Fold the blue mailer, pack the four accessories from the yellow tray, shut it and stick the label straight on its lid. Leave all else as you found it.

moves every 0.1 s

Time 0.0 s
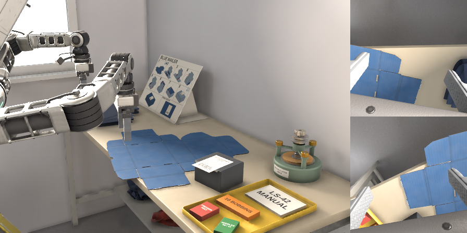C518 R463606538500600500474500596110e448566469 L411600634500600500473500596110e339550644

hold
B500500503
B500500511
B500500521
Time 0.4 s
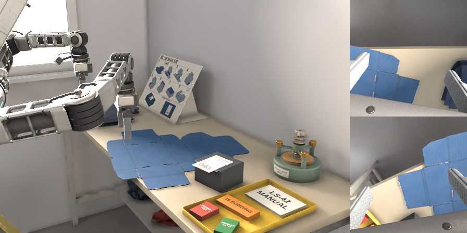C518 R462606540500600500471500596110e449566470 L408600636500600500471500596110e338550644

B500500532
R500500501 L499500501 B500500542
B500500552
B500500560
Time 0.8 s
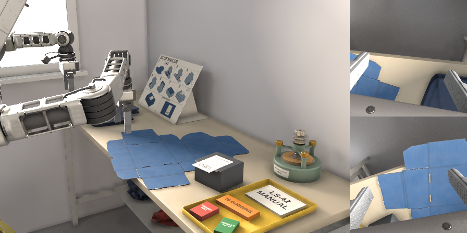C518 R458606556500600500459500591110e454566483 L392600643500600500459500591110e322550642

L499500500 B500500566
R499500501 B500500571
B500500576
B500500579
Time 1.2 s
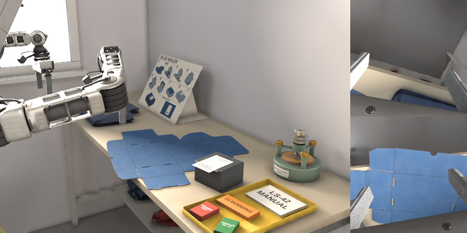C518 R449606576500600500442500582110e459566506 L367600649500600500442500582110e297551633

B500500579
B500500578
B500500577
B500500574
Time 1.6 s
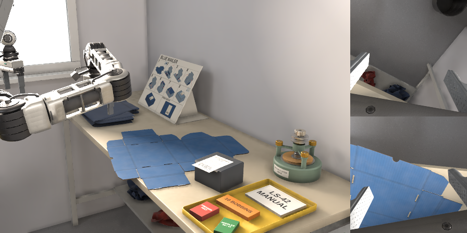C518 R430606601500600500423500564110e459566533 L332600649500600500423500563110e271551618

B500500569
B500500562
B500500554
R501500500 B500500546
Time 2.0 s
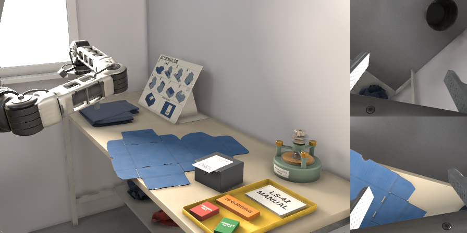C518 R414606614500600500413500549110e454566554 L309600644500600500413500549110e254551602

B500500537
R501500499 L501500500 B500500526
B500500515
R501500499 L502500501 B502500506
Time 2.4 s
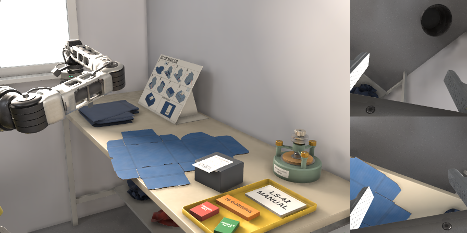C518 R408606618500600500409500542110e451566562 L301600641500600500409500542110e247550593

R501500500 B510500501
B524500499
B539500499
B551500499
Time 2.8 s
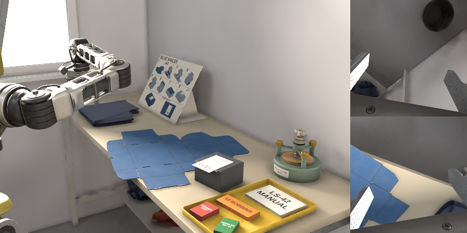C518 R413606629500600500410500543110e455566571 L306600652500600500409500543110e251550602

B557500499
L500500500 B558500499
B554500499
B545500499
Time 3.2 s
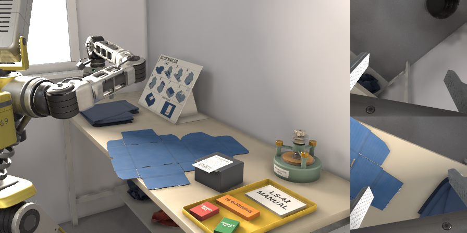C518 R424606651500600500410500543110e466566593 L317600675500600500410500543110e262550624

B533500499
B519500500
B506500498
B499500490
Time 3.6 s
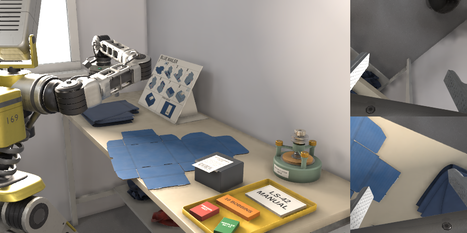C518 R428606657500600500410500544110e470566601 L321600681500600500410500543110e267550634

B498500478
R501500500 B499500465
L501501501 B500500454
R501500499 L501500500 B501500445
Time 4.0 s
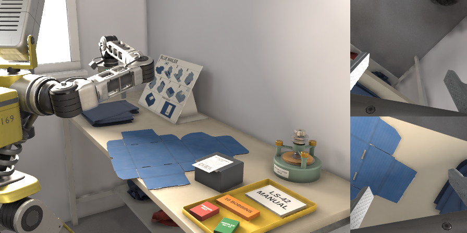C518 R436606650500600500414500552110e473566590 L332600685500600500414500552110e274550642

R501500499 B501500437
L501500500 B501500430
L501500500 B500500426
B500500423
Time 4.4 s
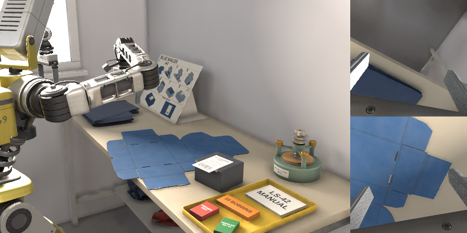C518 R454606634500600500427500568110e478566568 L359600689500600500427500568110e294550660

B500500423
B500500424
B500500428
B500500434
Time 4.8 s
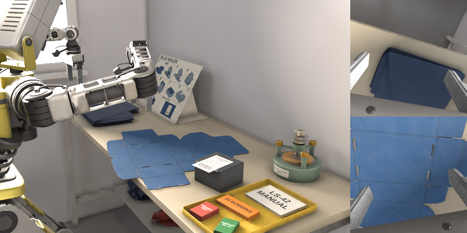C518 R469606612500600500444500583110e478566542 L389600687500600500444500583110e319550674

B500500442
B500500451
B500500461
L499500500 B500500472
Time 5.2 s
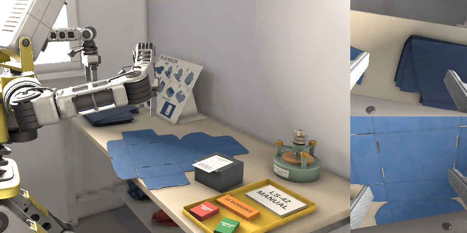C518 R477606595500600500458500591110e474566525 L410600682500600500458500591110e337550680

R500500501 B500500484
L498500501
L499500501
hold
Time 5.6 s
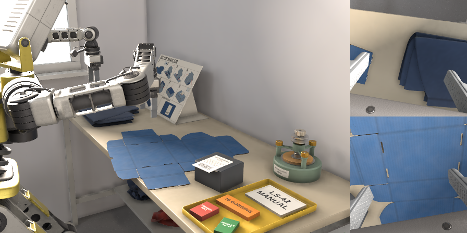C518 R477606593500600500460500592110e473566522 L412600681500600500460500592110e340550680

R500500500
hold
hold
R508507495500501500460 L485518505500500500460
R515514491501501500460 L471536509500500500460
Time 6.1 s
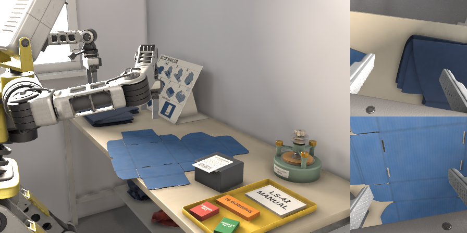C518 R480608591500600500461500592095e473567522 L408605683500600500460500592080e338553681

R516515491501501500460 L470538508500500500460
R513512492500501500460 L477531506500500500470
R512511492500502500500 L480529505e493580499
R514513491501502501500 L482535504e497574492
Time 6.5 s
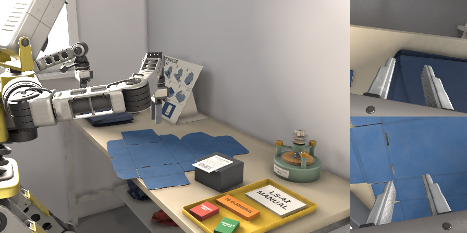C518 R485614588500600501463499593040e474570518 L398619685501600500460501592040e330586683

R517515490 L486542502500501501500
R515513491501501500500 L499532498
R511509494 L513515495
R508507494500501500500 L521505493500501500500e510475510
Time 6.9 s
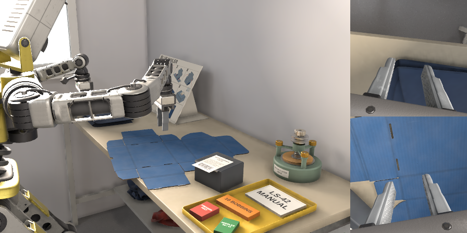C518 R491619585499600502464498593040e474573514 L399630684500600500461500592040e330597681

R508507495 L522504493e515484509
R508508495501501500500 L524505493e524508506
R511511493501501500500 L533505490499501499500e540533502
R514513491501501500500 L542505486e553540498
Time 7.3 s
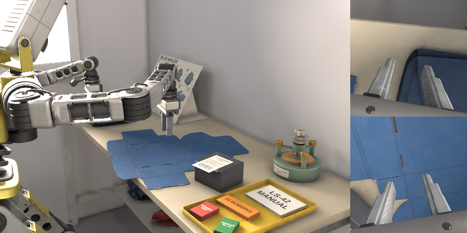C518 R495623582499600503465497594040e475575512 L412632680501600498463502593040e341600684

R517514491501502500500 L548505484499502500500e558532495
R519515490501502500500 L551505482499502500500e557518494
R518517489 L553506482499502499500e554510492
R518517488501502500500 L554506482e552506489
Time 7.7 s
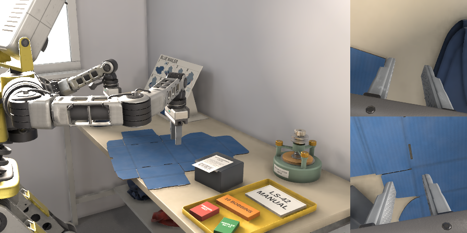C518 R503630577499600504467495594040e475578509 L434635672500600497465503594040e366609681

R519516488 L554506482499502499500
R519517488501502500500 L554506482499502499500
R518517489501502501500 L553507482499502499500
R518517489501502501500 L553507482499502498500
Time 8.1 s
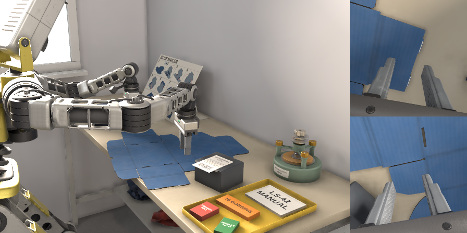C518 R511637572498600506471494595040e475582508 L457637664500600496468504595040e388610674

R517517491 L553507482499502498500e542488479
R514519493500501500500 L554507483499502499500e542481477
R508520496 L553507484499501499500e542480471
R503520499 L552507484499501498500
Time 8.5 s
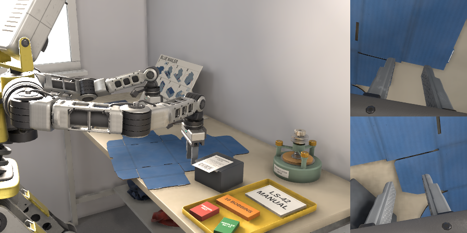C518 R516645570497600506472493596040e474586509 L480640657501600494471506595040e407602662

R501517500 L544514485499502498500
R500513500 L533524488
R500511500 L520529493499500499500
R500510501 L508527497
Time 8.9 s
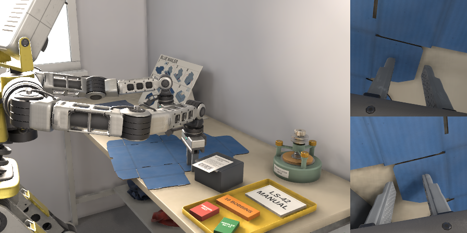C518 R517651570498600506472493596040e474589509 L493649652501600493472507596040e420597648

R500507500 L501519500
L500509501
R500504500501500500500
hold
